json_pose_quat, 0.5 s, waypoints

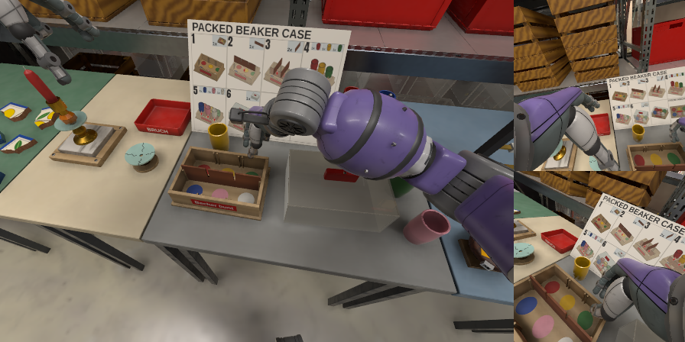R 498 -58 121, -2 25 -97, 100 -7 -4, 18, tips 15 30 124, 23 63 125, 6 64 125, -10 40 66. L 533 190 342, 3 -39 -92, -100 7 -6, 96, tips 15 12 123, 23 -106 124, 6 -106 125, -10 -40 66. Base. Head -10 54. Camera 160 -13 499, 58 -10 -81, -18 -98 0
{"right": {"position": [0.498, -0.058, 0.121], "rotation": [0.099, -0.727, -0.675, -0.079], "gripper": 0.018, "thumb": [0.015, 0.030, 0.124], "index": [0.023, 0.063, 0.125], "middle": [0.006, 0.064, 0.125], "ring": [-0.010, 0.040, 0.066]}, "left": {"position": [0.533, 0.190, 0.342], "rotation": [0.124, 0.665, -0.720, 0.156], "gripper": 0.096, "thumb": [0.015, 0.012, 0.123], "index": [0.023, -0.106, 0.124], "middle": [0.006, -0.106, 0.125], "ring": [-0.010, -0.040, 0.066]}, "base": [0.000, 0.000, 0.000], "head": [-0.176, 0.943]}

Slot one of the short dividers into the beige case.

{"right": {"position": [0.531, -0.236, 0.124], "rotation": [0.006, -0.535, -0.845, 0.009], "index": [0.023, 0.062, 0.126], "middle": [0.006, 0.063, 0.125], "ring": [-0.010, 0.040, 0.065]}, "left": {"position": [0.533, 0.190, 0.341], "rotation": [0.124, 0.665, -0.720, 0.155], "middle": [0.005, -0.106, 0.125]}}
